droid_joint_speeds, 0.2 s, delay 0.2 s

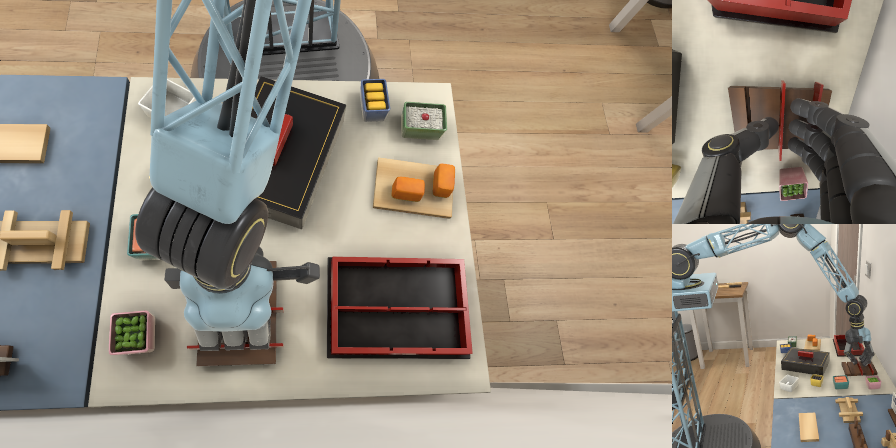R joints 0 70 -18 80 34 30 -27, 832 -150 50, 10 -2 -100, 99 -13 10, 13, tips 0 -20 176, 30 17 178, 0 17 178, -30 18 178. Torso joints 710. Camera 939 -83 703, -31 12 -94, 16 98 7

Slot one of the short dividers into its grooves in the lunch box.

[0.02, 0.01, 0.02, -0.02, -0.04, 0.00, 0.03, 0.99, 0.000, 0.013, 0.000, 0.000, -0.007, 0.000, 0.000, -0.008, 0.000, 0.000, -0.010, 0.000, -0.002]
